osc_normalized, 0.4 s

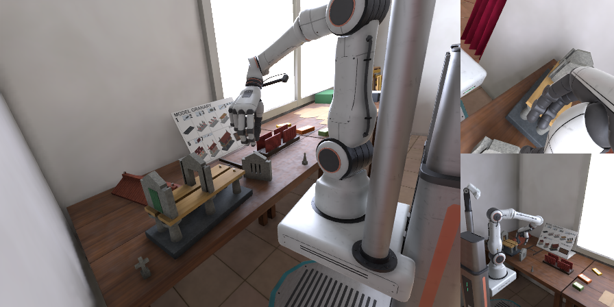R 379 -4 980, 0 5 -100, -19 98 5, 38, tips 21 37 177, 34 96 178, 9 96 178, -14 57 94, -30 56 85. Base. Camera -101 631 1255, 64 -67 -38, -75 -65 -13

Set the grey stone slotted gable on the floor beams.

[0.022, -0.055, -0.199, 0.000, 0.000, 0.000, 0.43, 0.000, 0.000, 0.000, 0.000, 0.000, 0.000, 0.000, 0.000, 0.000, 0.000, 0.000, 0.000, 0.000, 0.000, 0.000, 0.000, 0.000, 0.000]
